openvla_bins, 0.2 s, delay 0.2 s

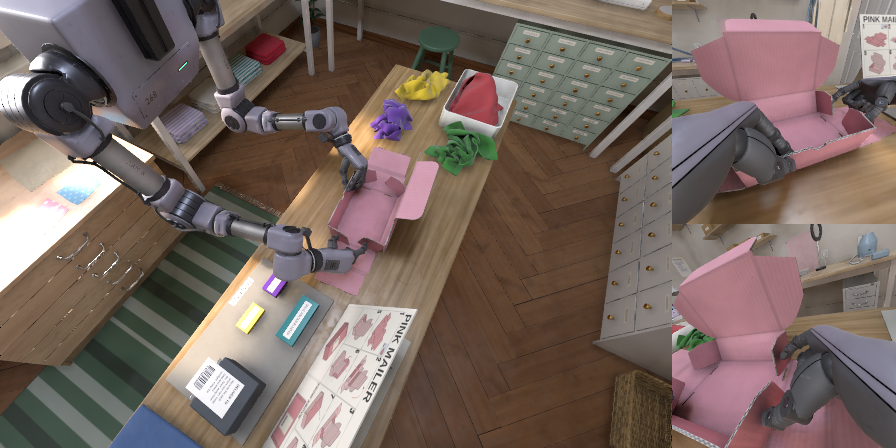R 43 57 911, 33 -35 88, 92 34 -21, 51, tips 15 2 124, 24 91 125, 5 44 74, -11 40 66, -27 38 60. L 45 -120 1000, -17 88 44, -90 -33 30, 0, tips 15 -36 124, 21 -49 125, 5 -51 124, -11 -50 121, -29 -50 109. Base. Camera 1669, -2 -50 -87

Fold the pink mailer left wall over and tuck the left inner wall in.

124 135 124 128 128 128 134 128 128 128 128 128 128 128 128 128 128 128 128 128 128 128 128 128 128 128 128 128 0 128 128 128 128 128 128 128 128 128 128 128 128 128 128 128 128 128 128
